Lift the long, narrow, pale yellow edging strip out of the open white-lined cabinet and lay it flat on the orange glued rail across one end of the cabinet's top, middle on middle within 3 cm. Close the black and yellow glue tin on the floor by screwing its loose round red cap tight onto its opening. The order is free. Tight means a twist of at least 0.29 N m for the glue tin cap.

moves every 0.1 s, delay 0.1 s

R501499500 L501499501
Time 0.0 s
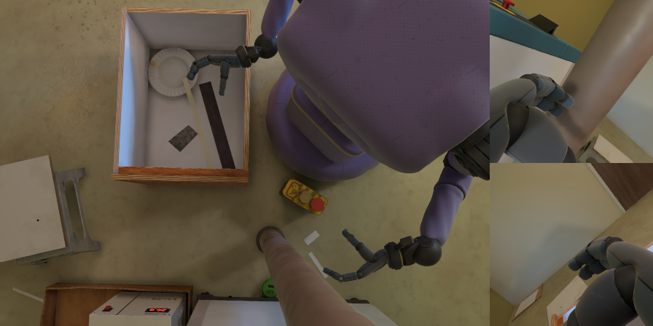C584 R474776334452513413413505548083t517489604i526592607m507592607e539745425 L558745219414530542545505589082t517511604i526408607m507408607e647763277

hold
R500498497500498502500
R498498493501495504500e496503498
R498499488502491505500e494504496
R498499483503488507500e492505495
R498500480505485509500e489506494
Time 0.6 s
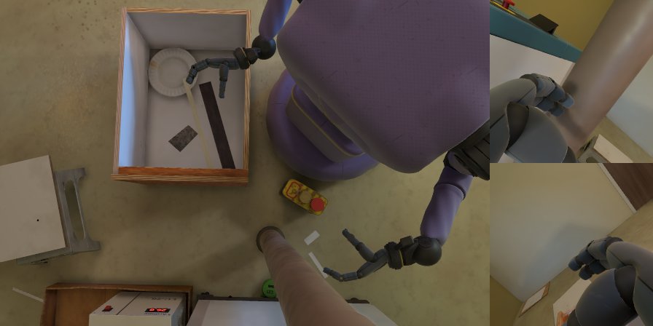C584 R474776330460512409408499540083t517489604i526592607m507592607e537746423 L558745219414530542545504589082t517511604i526408607m507408607e647762278

R497504477508483510500e486508493
R497509476511481510500e484508492
R497514476514480510500e483508491
R495521479517480510500e481508490
R491528483520481509500e480508489
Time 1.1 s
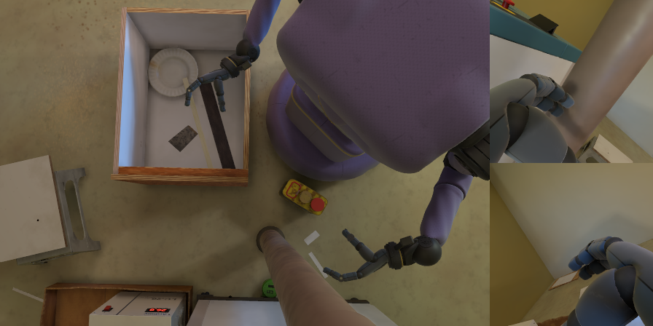C584 R473782317489526404403476504083t517489604i526592607m507592607e528750419 L558746219414530542545504589082t517511604i526408607m507408607e647763277

R486534489524482508500e479507488
R481538497528485507500
R474541506530489507500
R467540514532493506500e479504487
R460537523533497505500e480504487
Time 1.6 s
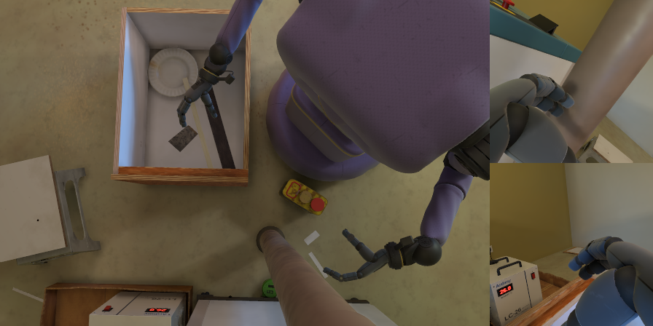C584 R463804315508568428411472464083t517489604i526592607m507592607e516753412 L558746219414530542545504589082t517511604i526408607m507408607e647762278

R455532531532502505500e480503487
R454526536531505505500e481502488
R454518539529507504500e482501488
R457511540526509504500e483500489
R461506539523510505500e485500490
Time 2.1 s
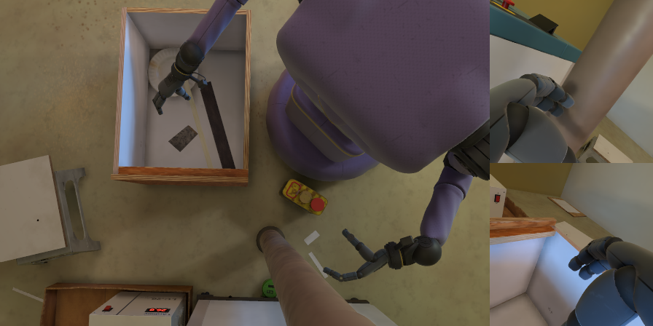C584 R438820334498597476410488458083t517489604i526592607m507592607e506753407 L558746219414530542545504589082t517511604i526408607m507408607e647763278

R465501536520510505500e487500491
R472497531517509504500e489500492
R479495525513508503500e491499494
R486496518508506502500
R493497510505503501500
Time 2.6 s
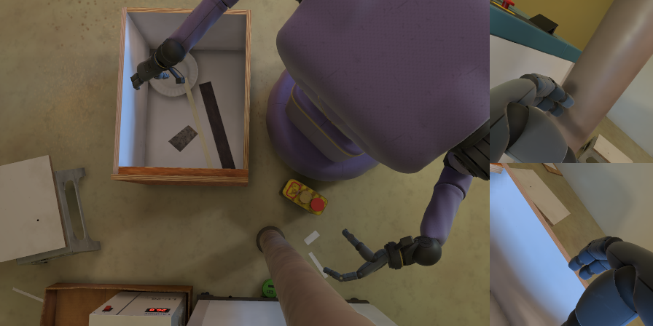C584 R422820352490599508405493470083t517489604i526592607m507592607e500753404 L558745219414530542545504589082t517511604i526408607m507408607e648763278

R498498504
R500498501
hold
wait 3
R501497500
hold
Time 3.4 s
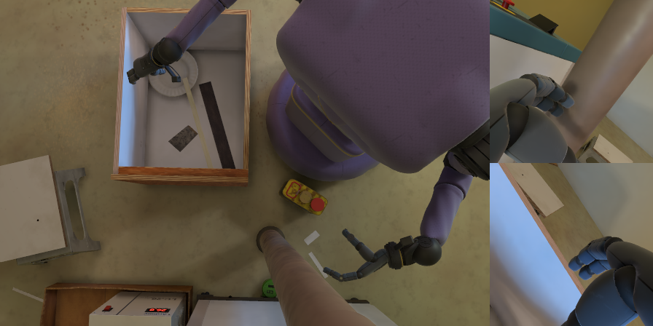C584 R420820353490599511404493472083t517489604i526592607m507592607e500753404 L558746219414530542545504589082t517511604i526408607m507408607e648763278

R501498500
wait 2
R501498500500501500500t500511501i500488500m500488500 L501502501500499499500t500489501i500512500m500512500
L502507503500498496500t500492502i500506501m500503500
Rt500507501 L504515506499497493500t500495501i500503500m500503500e510496506
R500498500500500501500t500502500i500501500m500501500 L506522508499495490500t500496500i500504500m500504500e516493508
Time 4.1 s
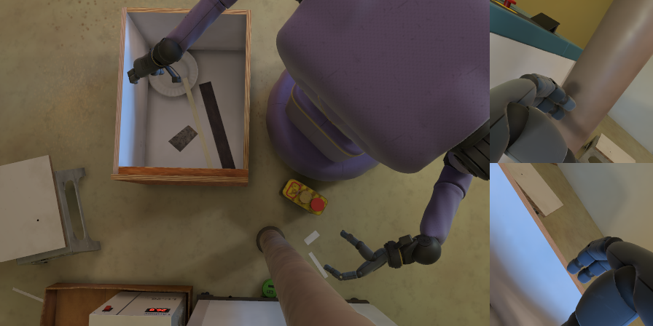C584 R420820353490599512404494472067t517499606i526582607m507582607e500753404 L559748220415533540544503590073t517503606i526415607m507415607e649762279

Rt500510501i500495500m500497500 L507528509498494487500i500504500m500504500e511494514
R501499501t500501500i500499500m500499500 L507531510498493486500i500504500m500504500e508495516
Rt500510501i500491500m500495500 L507533512499492485500t500493501i500505500m500502500e511493514
Rt500497500i500500499m500500499 L507534512499492484500t501478500i500516499m500508500e511493511
Rt500497499i500501500m500501500 L507534511498493484500t500495500i500503500m500501500e508494509
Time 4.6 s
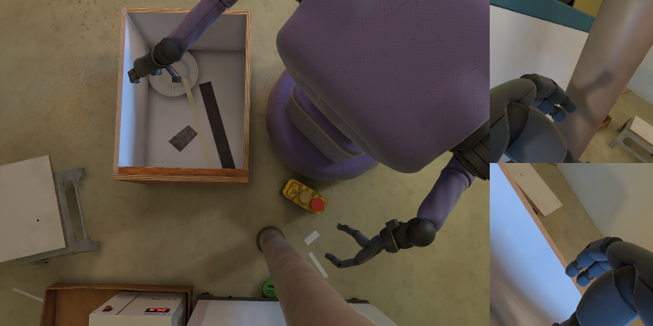C584 R420820353489599512404493472056t517506606i526577607m507577607e500753404 L562765225422556529532495595060t517496606i526420607m507420607e656758287

Rt500495499 L507533511498493485500t500507499i500498500e504496509
L507534511499492485500e500498510
L506534511499492484500e497500510
L506534511498493484500e495501508
L507534511498493484500e494502507
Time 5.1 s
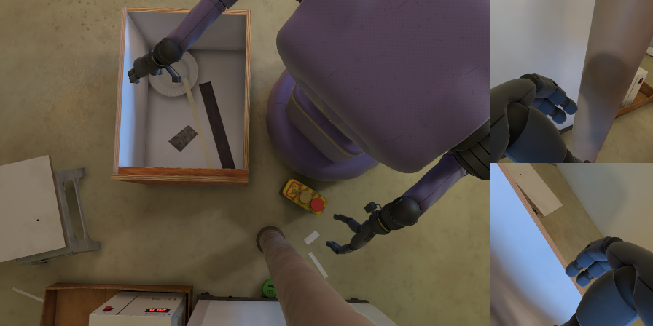C584 R420820354489599512404493472063t517501606i526580607m507580607e500753404 L566785231438577517516491598062t517498606i526421607m507421607e657757293

L507535511498492484500e493503505
L506534510498492484500e492504502
L506534510498493485500e491505499
L506535510499493485500e490506496
L506535511499492484500e488507492
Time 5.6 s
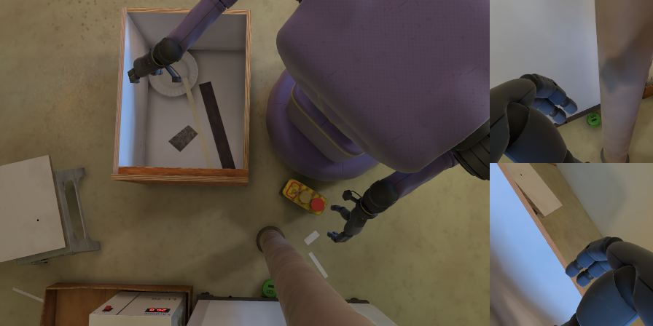C584 R420820353489599512404493472063t517501606i526580607m507580607e500753404 L570805237461592508500491600063t517499606i526420607m507420607e653759294

L506534511498492484500e487508489
L507535510498493484500e486509487
L506535510499493485500e483509485
L505531509499493486500e482509485
L505526508499494488500e483508487
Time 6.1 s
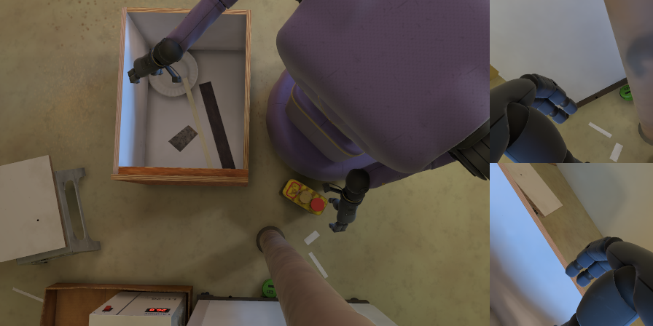C584 R420820354489599512404493472063t517501606i526580607m507580607e500753404 L573824242488599501484497599063t517499606i526420607m507420607e645763287

L504518505499496492500e487505491
L502510503500498495500e492503493
L502504502e495502496
L501501501500500499500e498501498
hold
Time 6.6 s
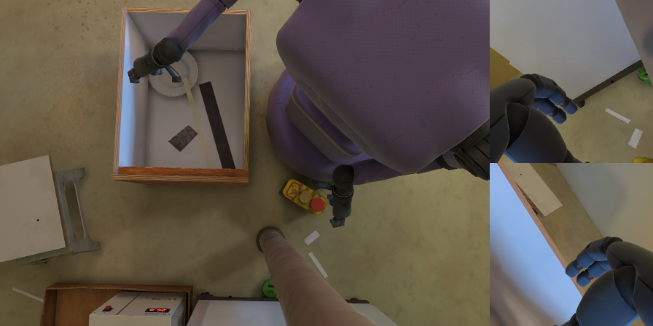C584 R420820353489599512404493472063t517501606i526580607m507580607e500753404 L575831244500600500478500598063t517499606i526420607m507420607e641765284

hold
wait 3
L501498500
hold
hold
hold
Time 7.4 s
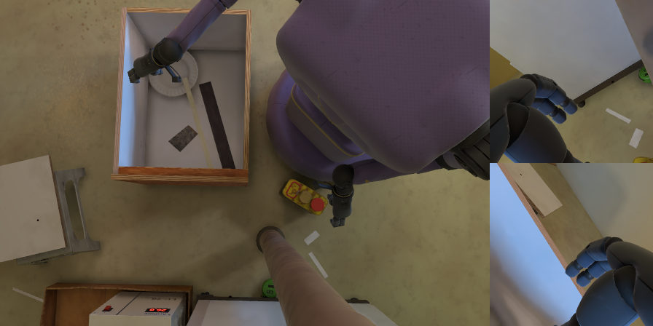C584 R420820354489599512404493472063t517501606i526580607m507580607e500753404 L575831244500600500478500598063t517499606i526420607m507420607e641765284

R501500500 L501501500
R501505500e502509496 L501506500e501505488
R501512500e504517495 L501512500e502512485
R502518500e504523495 L502517500e501517491
R501521501500500500500e504525494 L501521501501500500500e498519496
R501524501e503525493 L501524501e497520498
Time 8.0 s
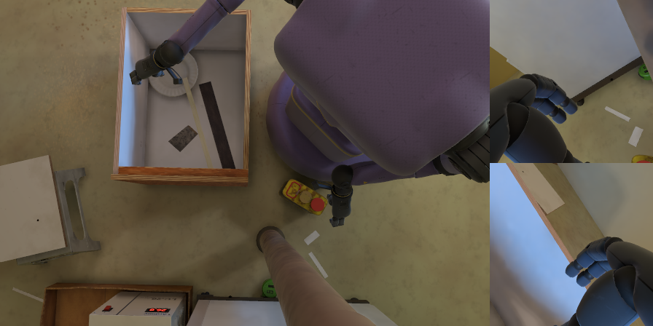C584 R421827354490599512404493472063t517501606i526580607m507580607e503762402 L575838244500600500478500598063t517499606i526420607m507420607e642771280

R501523500501500500500e502525494 L500524500e497520498
R501521500e501524496 L500521500e498520498
R501521500e501523496 L501521501e498520498
R501519501e501522497 L501520501e499519498
R501518501e501522497 L501519500e498519498
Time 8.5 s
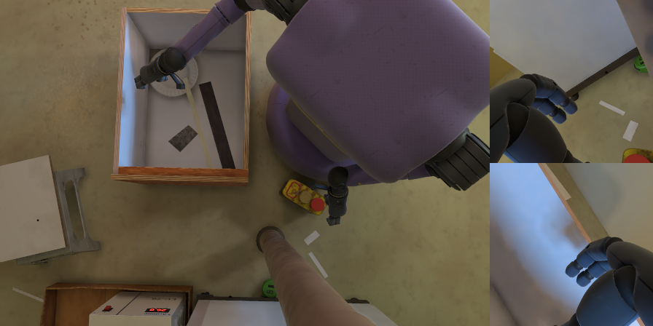C584 R421840354490599513404494472063t517501606i526580607m507580607e504775400 L575851245501600501478499598063t517499606i526420607m507420607e641781279

R501519500e501522496 L500519500e497519501
R500519500e501522496 L501520500e497519503
R500518500e501522497 L500520500e497518502
R500518500e501522496 L500520500e497518499
R500518500e501521496 L500518500e498518498
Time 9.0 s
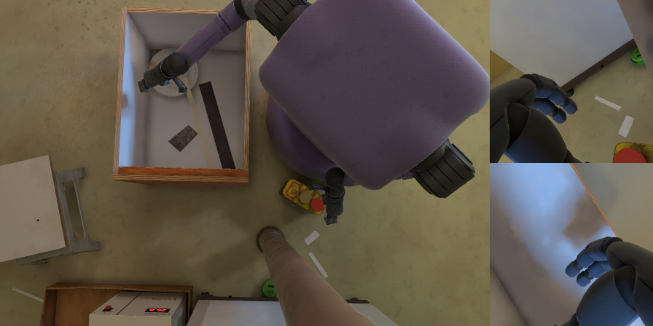C584 R421851354490599512404494472063t517501606i526580607m507580607e505786398 L575862245501600501478499598063t517499606i526420607m507420607e640791280

R501518500e501521496 L500518500e498518497
R501517500e502521496 L501518500e498518497
R500517499e502521496 L500518499e498517497
R500513499e502520496 L500515499e499517498
R500508499499500501500e503517497 L499509499499500501500e500514498
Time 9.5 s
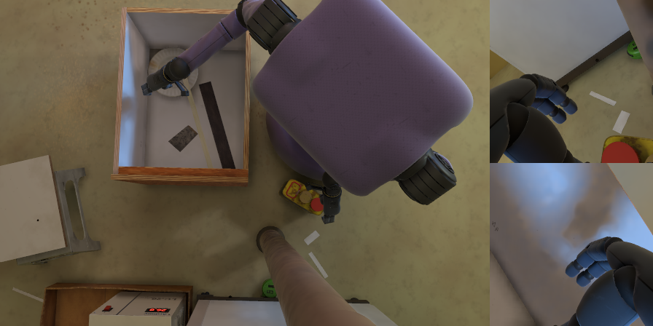C584 R421861354490599512404494472063t517501606i526580607m507580607e506797397 L575873244501600501478499598063t517499606i526420607m507420607e640800278

R500502500e503510497
Re501503497
hold
hold
hold
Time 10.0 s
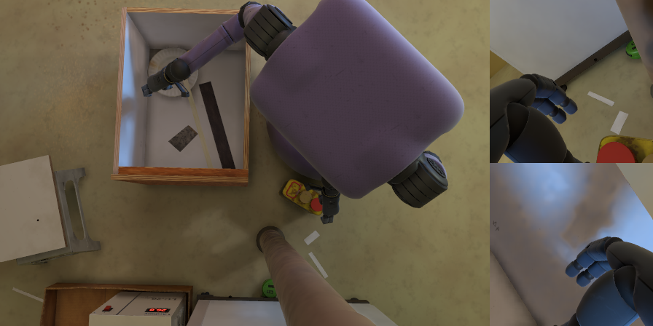C584 R420863353489599512404493473063t517501606i526580607m507580607e507800396 L575874244500600500478500598063t517499606i526420607m507420607e640802278

L500504501
L500508502
L499515503
L498521504e490507491
L498526504500499500500e488509485
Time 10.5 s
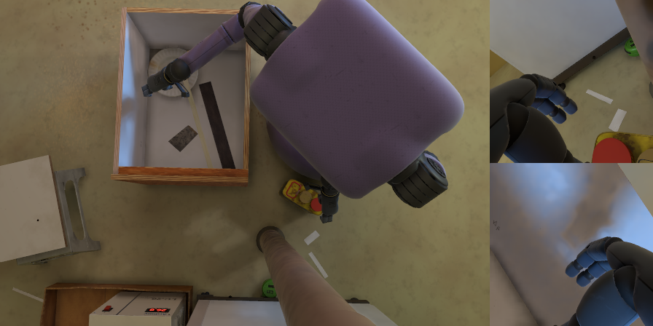C584 R420863353489599512404493473063t517501606i526580607m507580607e507800396 L574879245500600500478500598063t517499606i526420607m507420607e637803277

L499528503e486508489
L499524503e486506495
L499518502e489505493
L500511501e493504491
L501506500e496503491
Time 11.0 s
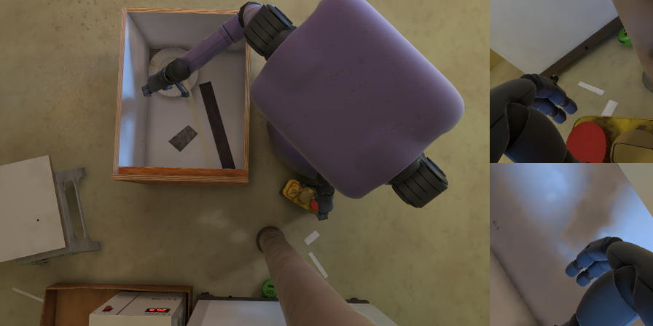C584 R420863353489599512404493473063t517501606i526580607m507580607e507800396 L573892247500600500478500597063t517499606i526420607m507420607e632806272

hold
L500500500
hold
hold
L500500500
L500502500
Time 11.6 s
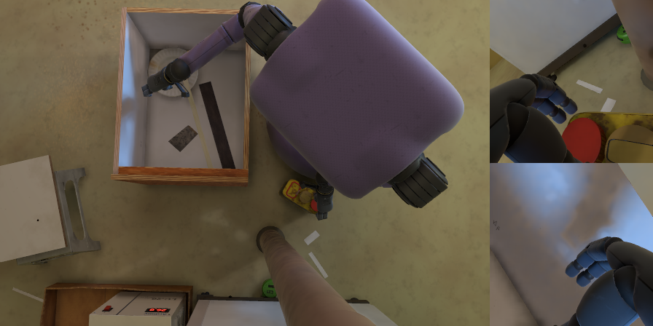C584 R420863353489599512404493473063t517501606i526580607m507580607e507800396 L573893247500600500478500597063t517499606i526420607m507420607e631807271

L500504500
L500505500
L501505500
L501504500
L500504500
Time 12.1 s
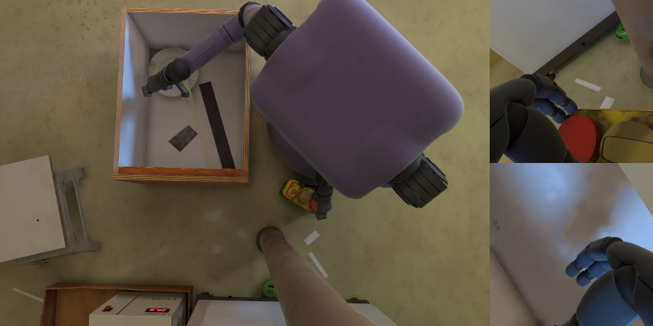C584 R420863353489599512404493473063t517501606i526580607m507580607e507800396 L573896247500600500478500597063t517499606i526420607m507420607e630807271

L500505500
L501499501
hold
hold
hold
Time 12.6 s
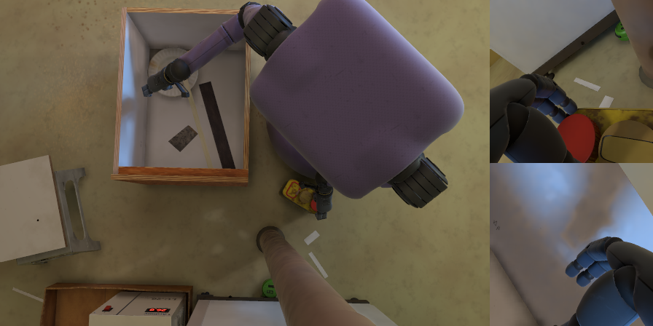C584 R420863353489599512404493473063t517501606i526580607m507580607e507800396 L573896247500600500478500597063t517499606i526420607m507420607e630807271

hold
hold
L501497500
L501496500
hold
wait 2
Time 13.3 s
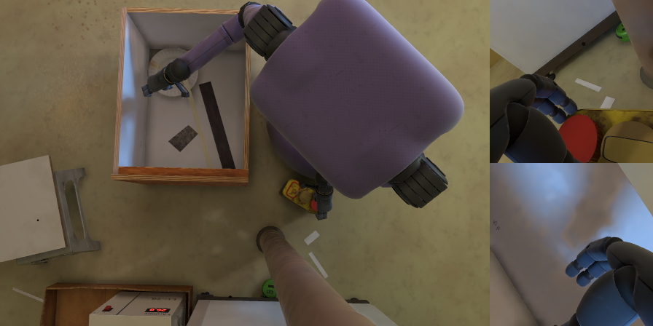C584 R420863353489599512404493473063t517501606i526580607m507580607e507800396 L574895247500600500478500597063t517499606i526420607m507420607e630807271

Lt500488500i500511500m500511500
hold
Lt500489500i500511500m500511500
Lt500496500i500503499m500501499
Lt501481498i500512497m500506499
Lt502466493i500521494m500511498
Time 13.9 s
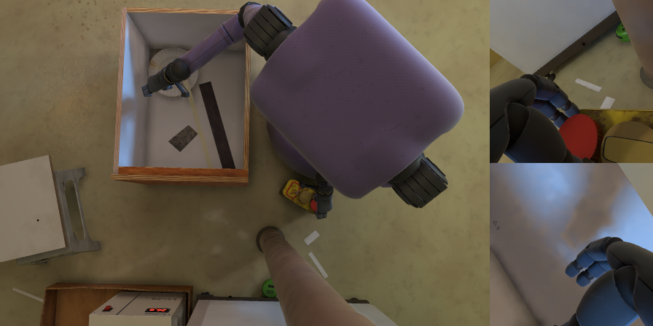C584 R420863353489599512404493473063t517501606i526580607m507580607e507800396 L573895247500600500478500597049t517493606i526428607m507428607e630807271

Lt502463491i500525493m500513498
Lt502462489i500527491m500516496
hold
hold
Lm500515497
